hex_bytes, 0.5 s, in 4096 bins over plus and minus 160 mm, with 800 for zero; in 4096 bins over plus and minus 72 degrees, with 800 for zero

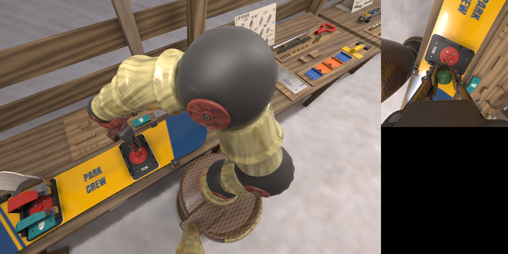R -264 657 267, 0 100 0, -84 0 54, 31. Base. Camera 867, 0 88 48, 100 0 0

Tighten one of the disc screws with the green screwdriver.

7F781981F8047FB25ED61800800800
